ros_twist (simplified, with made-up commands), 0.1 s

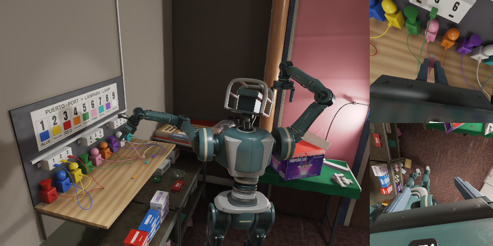R 303 -286 415, 0 0 -100, 0 -100 0, 110. L 252 706 191, 10 59 -80, 98 -18 -1, 16. Base. Camera -1178 366 827, 94 -3 -35, -4 -100 0

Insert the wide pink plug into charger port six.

right_twist: {linear: {x: 0.000, y: 0.000, z: 0.000}, angular: {x: 0.00, y: 0.00, z: 0.00}}
right_gripper: {position: 0.110}
left_twist: {linear: {x: 0.089, y: 0.180, z: 0.029}, angular: {x: 0.00, y: 0.00, z: -0.45}}
left_gripper: {position: 0.000}
cmd_vel: {linear: {x: 0.000, y: 0.000}, angular: {z: 0.00}}
